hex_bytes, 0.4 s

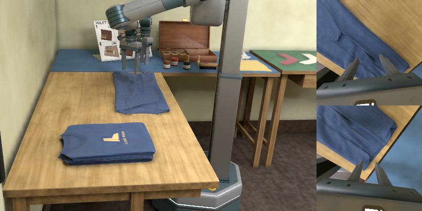R -59 624 2317, 0 100 -1, -55 1 84, 45. L -133 612 2093, 0 100 -1, -84 0 55, 79. Base. Camera 710, 2 37 93, 100 -5 0

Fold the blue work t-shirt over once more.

7537BE82982780FA02A5468BA9380981A803B36797800800800
